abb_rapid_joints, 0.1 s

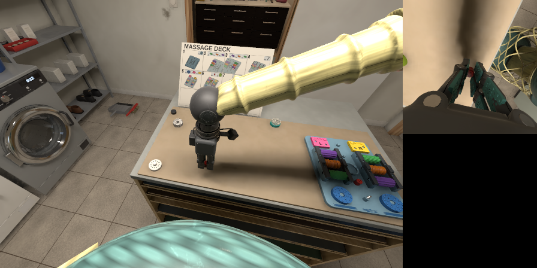R joints 122 14 73 130 -71 -65 7, 425 119 75, 1 0 -100, -99 -17 -1, 14. Torso joints 531. Camera 125 28 540, 65 23 -73, 34 -94 0
MoveAbsJ [121.7,14.2,72.6,129.5,-70.6,-64.7,6.7], vmax, fine, tool0;
g_MoveTo 13.6;
Set_torso [531.1];

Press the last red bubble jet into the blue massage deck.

MoveAbsJ [122.4,21.2,71.8,130.8,-69.6,-67.2,0.9], vmax, fine, tool0;
g_MoveTo 8.8;
Set_torso [532.0];
